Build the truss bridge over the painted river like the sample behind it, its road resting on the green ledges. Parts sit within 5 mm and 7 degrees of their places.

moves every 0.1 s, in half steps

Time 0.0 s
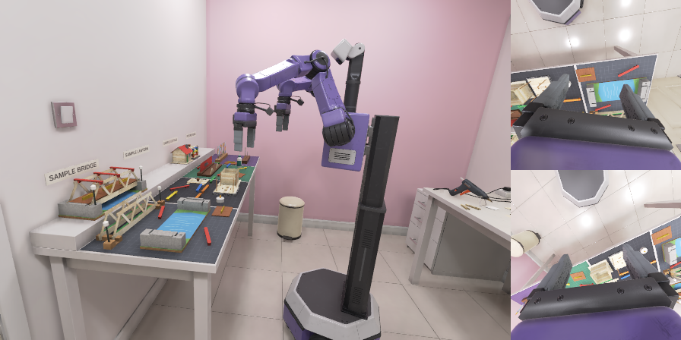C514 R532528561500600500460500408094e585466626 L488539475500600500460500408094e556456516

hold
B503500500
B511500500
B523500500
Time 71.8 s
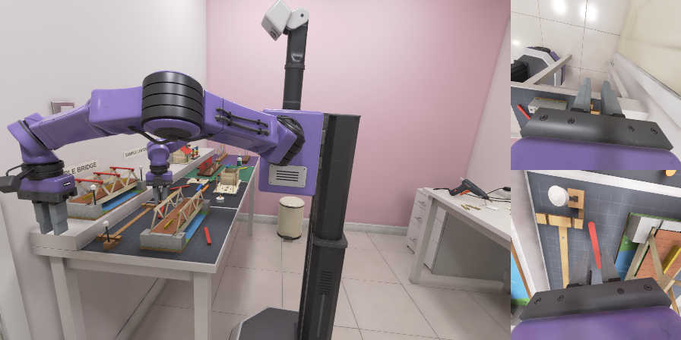C514 R404601483500600500598500521021e460513537 L385574375500600500401500510021e463501350

R500530497501502502500
R500544497
R500548500
R500540500
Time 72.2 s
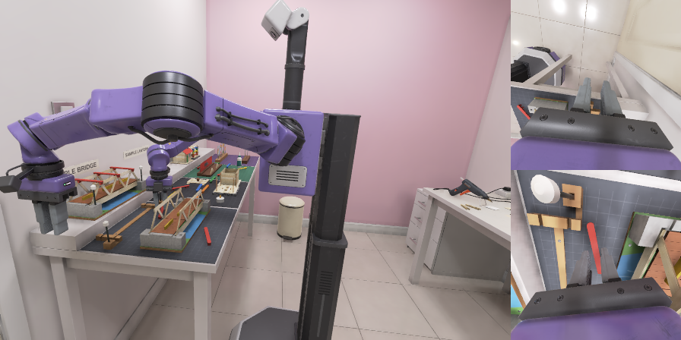C514 R404607483500600500598500520021e459517535 L385574375500600500401500510021e463501350

R503532500
R500518500
hold
hold
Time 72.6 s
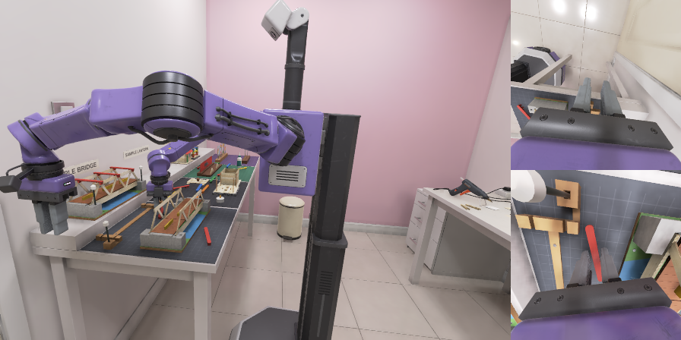C514 R404611483500600501598500520021e459520534 L385574375500600500401500510021e463501350

R500500500500500500479
hold
hold
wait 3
R500476500
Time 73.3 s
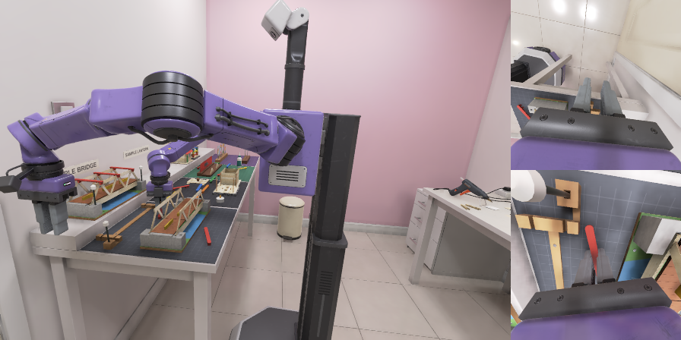C514 R404611483500600501598500520010e459520534 L385574375500600500401500510021e463501350

R500450500
R500416500e506442510
R502394499500496500500
R506382492500478500500
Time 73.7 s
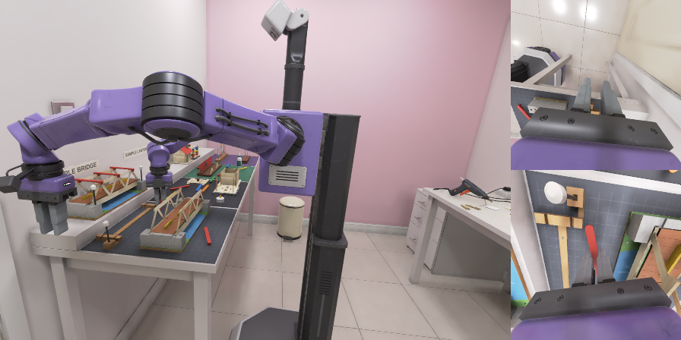C514 R404599483499600500598501521010e460512536 L385574375500600500401500510021e463502350

R513384478499456498500
R525398455499440498500
R534414435502432499500
R546440415502430499500
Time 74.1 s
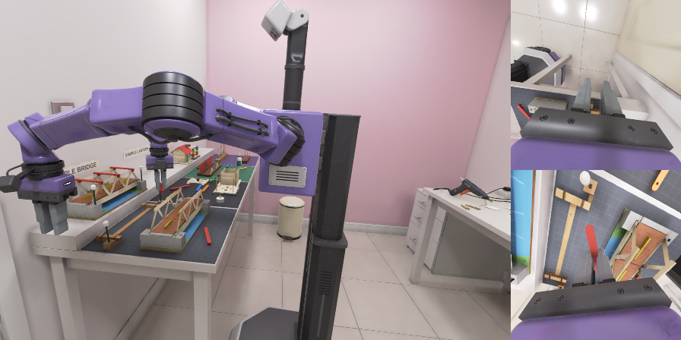C514 R407581476500600500587500550010e462501535 L385574375500600500401500510021e463502350

R551464399500428500500
R558484391500428500500
R558494389500426500500
R560498387499426498500
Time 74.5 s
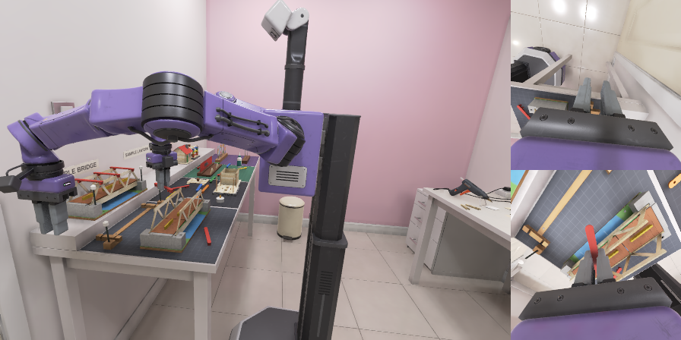C514 R417576458499600501558500582010e462498526 L385574375500600500401500510021e463502350

R560502387499428498500
R556510396499432498500
R549518409500440500500
R534522435498460501500
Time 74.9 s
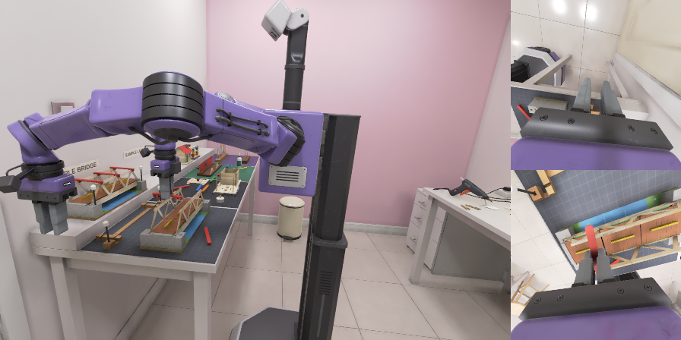C514 R427577440500600501519499598010e461500513 L385574375500600500401500510021e463502350

R522522461498478501500
R509516482
hold
hold
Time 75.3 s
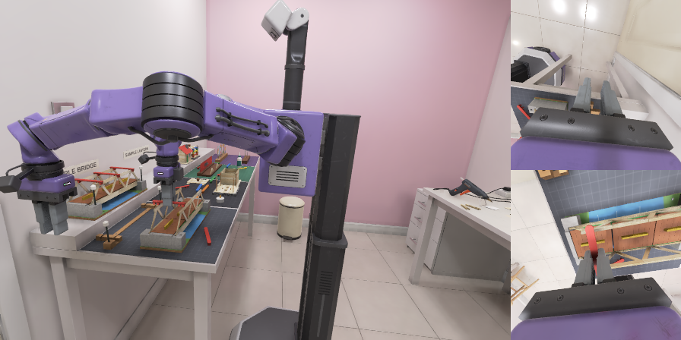C514 R429580435500600500510500600010e461502509 L385574375500600500401500510021e463502350

hold
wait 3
R500508500
R502516499499500498500
R502522499
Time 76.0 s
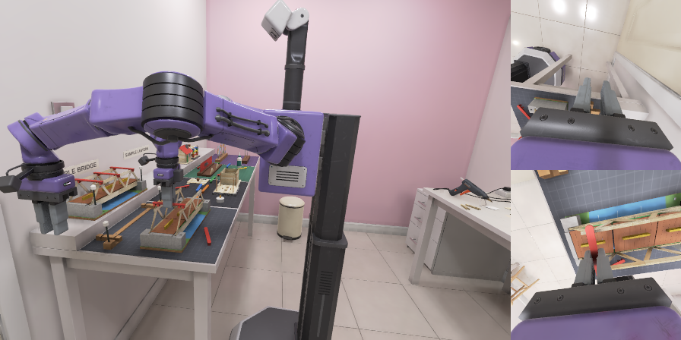C514 R429582434500600500510500600010e461503509 L385574375500600500401500510021e463502350

R500520500
hold
hold
hold
hold
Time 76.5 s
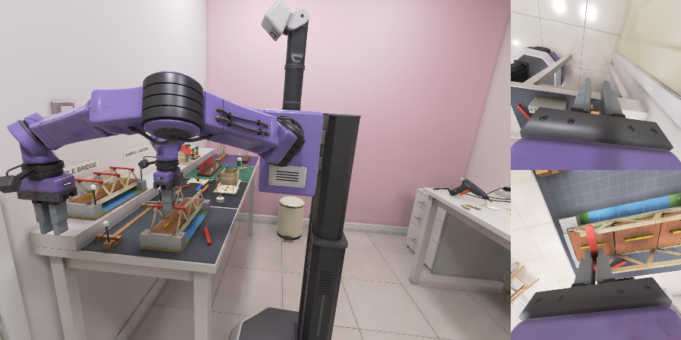C514 R429584434500600500510500600010e461505509 L385574375500600500401500510021e463502350

R500500500500500500510
hold
hold
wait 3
R503482500500504500500
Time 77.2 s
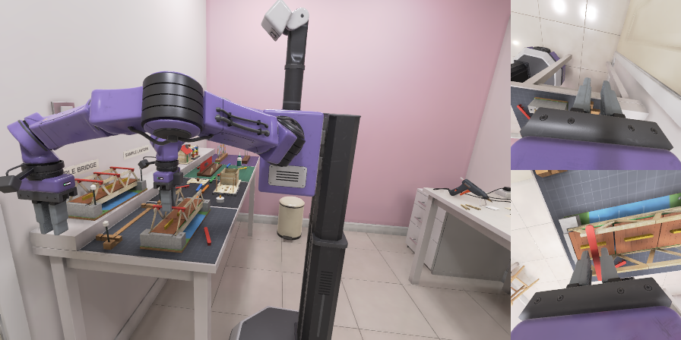C514 R429584434500600500510500600020e461505508 L385574375500600500401500510021e463502350

R510464502500510500500
R532456507500528500500
R561464511500548500500
R585478515500566500500
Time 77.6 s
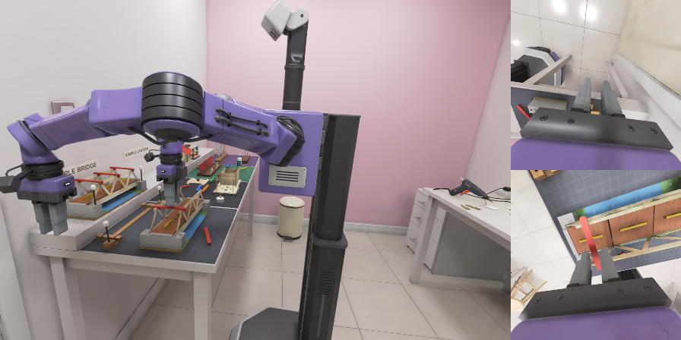C514 R434578435500600499524500597020e462500512 L384574375500600500401500510021e463502350

R601492517502574499500e507466530
R604512518502578499500
R599534516502580499500
R584562513502580499500
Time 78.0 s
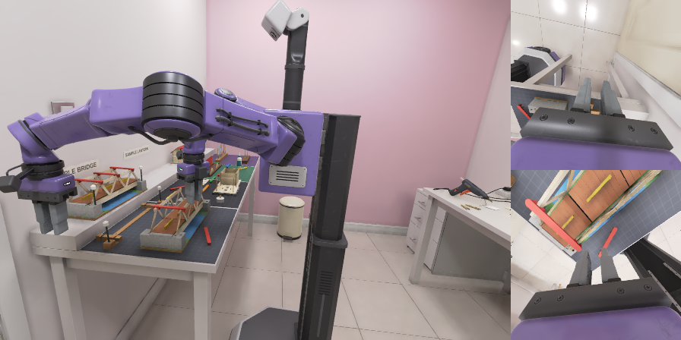C514 R451579438500600500564500577020e462496516 L385574375500600500401500510021e463502350

R564582511502580499500
R538592508500576500500
R518588503500568500500
R507570502500546500500
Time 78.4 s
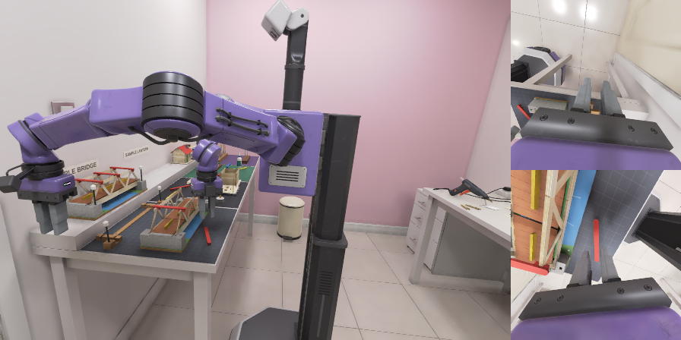C514 R459594439500600500591500541020e460503515 L385574375500600500401500510021e463502350

R503550500500524500500
R501528502
hold
R500502500
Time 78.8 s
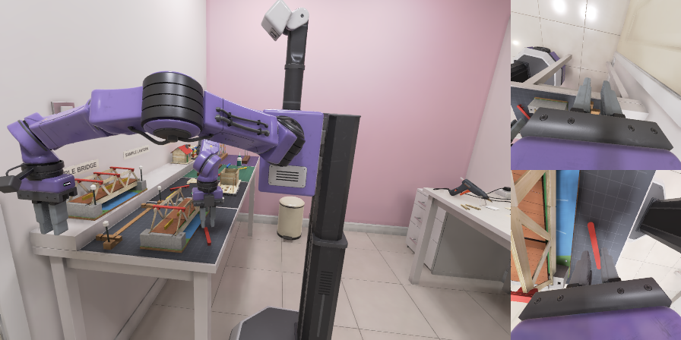C514 R460601440500600500595500531020e460507514 L385574375500600500401500510021e463502350

hold
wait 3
R499514498
R499530498500502500500
R500544497
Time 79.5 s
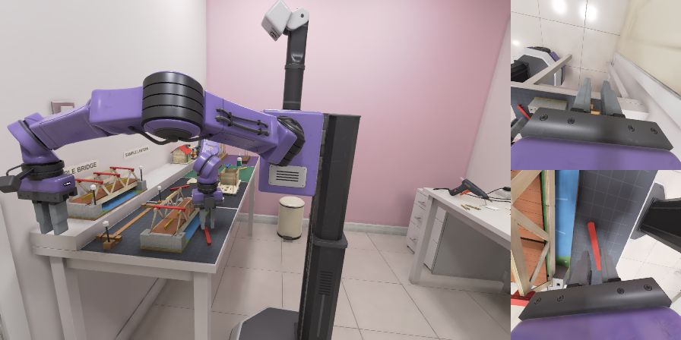C514 R459603439500600500595500531020e459508513 L385574375500600500401500510021e463502350

R500546500
R500540500
R500530500
R500516500
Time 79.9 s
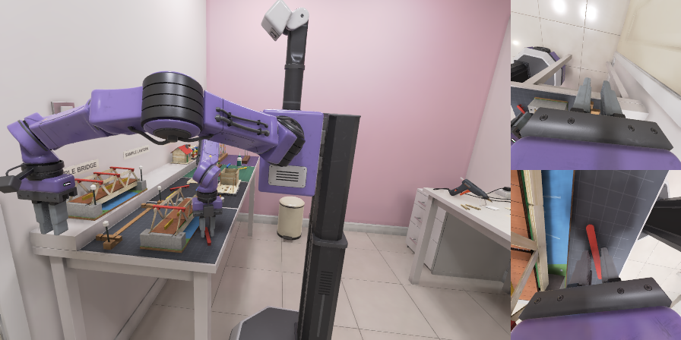C514 R459610439500600500595500530020e459513512 L385574375500600500401500510021e463502350

hold
R500502500
R500500500499500498479
hold
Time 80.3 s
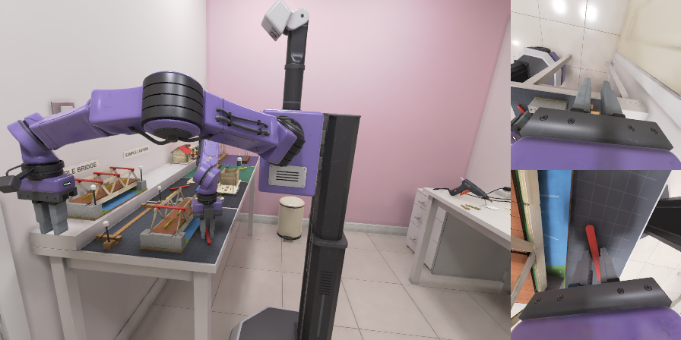C514 R459611439500600500595500530011e459513511 L385574375500600500401500510021e463502350

hold
hold
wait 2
R500478500
R500452500
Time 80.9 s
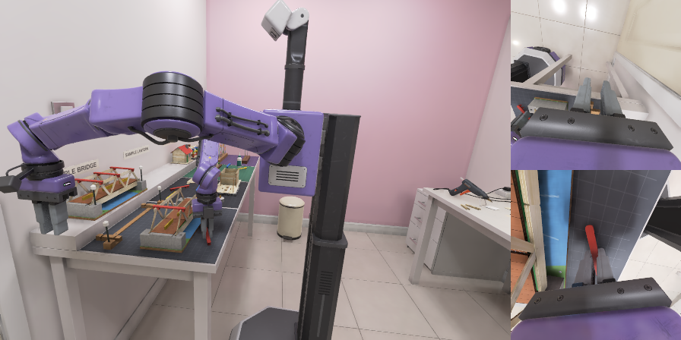C514 R459610439501600500595499530010e459513512 L385574375500600500401500510021e463502350

R500416500e507444515
R501394502500496500500
R494386505500474500500
R488392510500448500500
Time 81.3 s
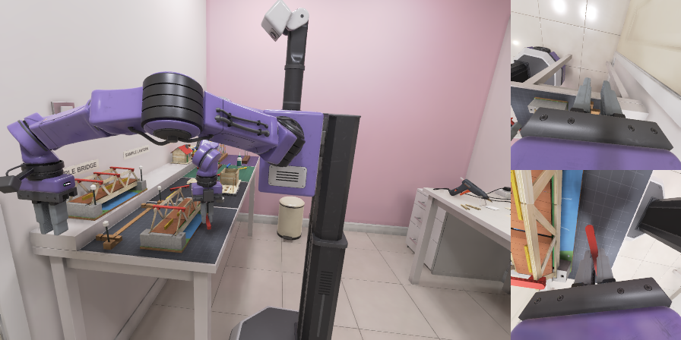C514 R459594439500600499594500534010e460503515 L385574375500600500401500510021e463502350

R471404522500430500500
R458418530500422500500
R441438542501420502500
R429458549501420502500
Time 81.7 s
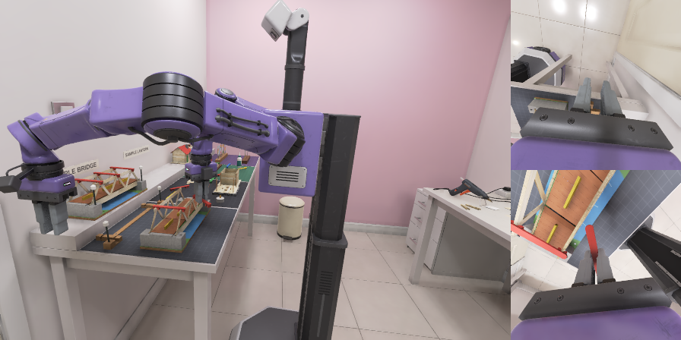C514 R453579444500600499571500571010e463495522 L385574375500600500401500510021e463502350

R419478555501420502500
R417494557502420499500
R422508553500424500500
R432518547500432500500
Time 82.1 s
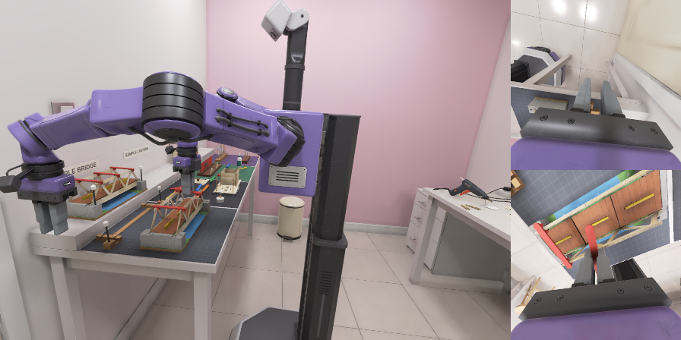C514 R439576453501600500530500595010e463494529 L385574375500600500401500510021e463502350

R450522534501454502500
R470522523501474502500
R485516510
hold
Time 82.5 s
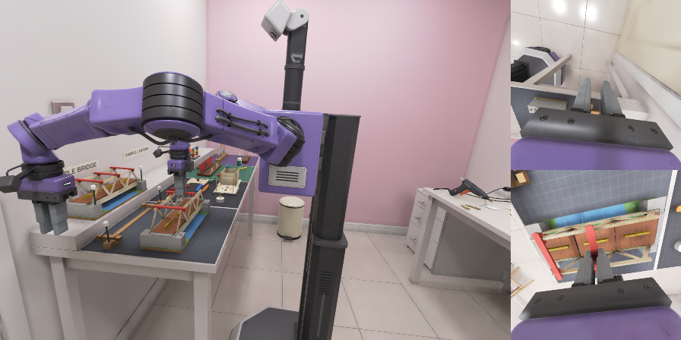C514 R432580458500600500510500600010e463497531 L385574375500600500401500510021e463502350

hold
hold
R501500502
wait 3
R502510499
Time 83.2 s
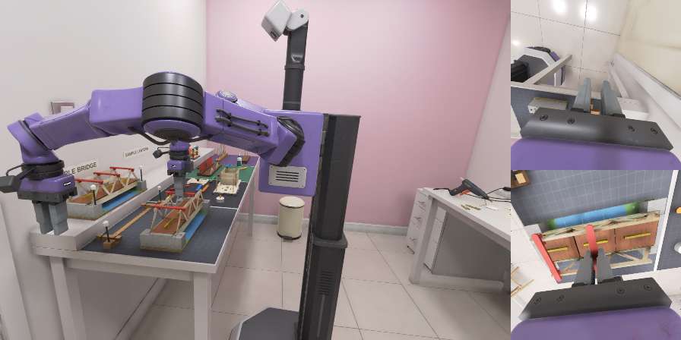C514 R432580458500600500510500600010e463497531 L385574375500600500401500510021e463502350

R502518499499502498500
R502522499
R500520500
R500514500
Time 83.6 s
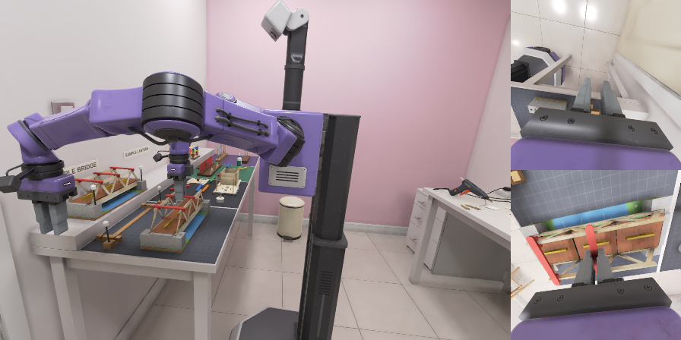C514 R432584458501600500510500599010e462499530 L385574375500600500401500510021e463502350

hold
hold
R500502500500498500510
hold
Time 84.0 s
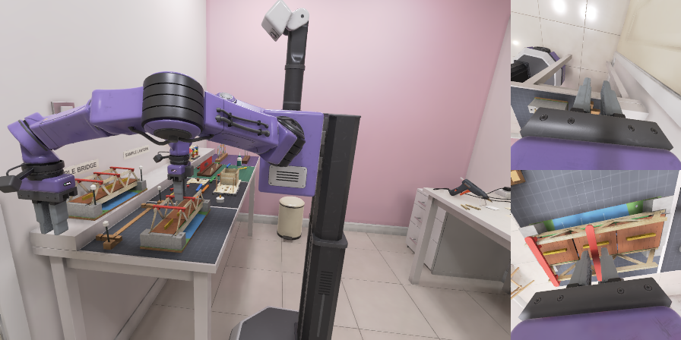C514 R432584458500600500510500599020e462499530 L385574375500600500401500510021e463502350

hold
hold
R502498499
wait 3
R500476500
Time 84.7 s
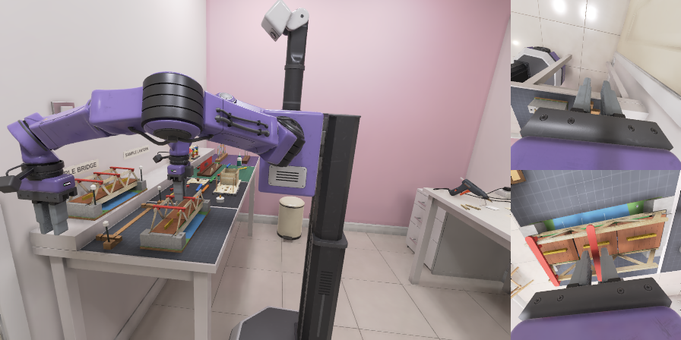C514 R432584458500600500510500600020e462499530 L385574375500600500401500510021e463502350

R498456504
R494444518500496500500
R489454540500492500500
R478468573500484500500
